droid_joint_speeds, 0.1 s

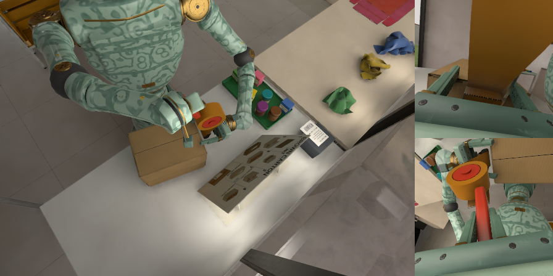R joints 113 -7 -91 45 -83 122 9, 457 100 1162, -48 32 -82, 2 -92 -38, 22. L joints 32 43 -42 85 -46 76 -127, 458 131 963, 4 -98 20, -100 -4 0, 90. Torso joints 321. Base. Camera 804 7 1765, -35 17 -92, 33 94 5

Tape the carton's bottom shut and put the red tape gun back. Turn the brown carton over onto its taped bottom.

[0.00, -0.29, -0.20, -0.36, -0.09, 0.20, -0.17, 1.00, 0.00, 0.00, 0.00, 0.00, 0.00, 0.01, 0.00, 0.18, 0.000, 0.000, 0.000, 0.00]
